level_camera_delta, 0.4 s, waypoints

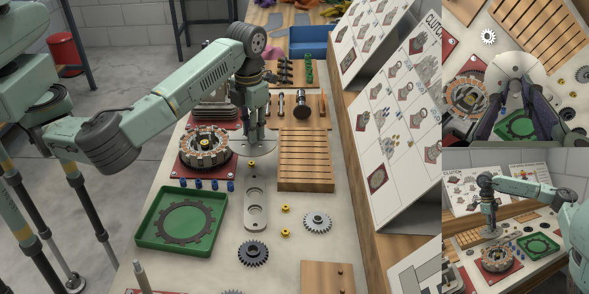R 29 561 779, 1 100 0, 59 -1 -81, 24. Base. Camera 691, -6 61 79, 100 9 0

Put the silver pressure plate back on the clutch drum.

R372478561501499501476 B500500500
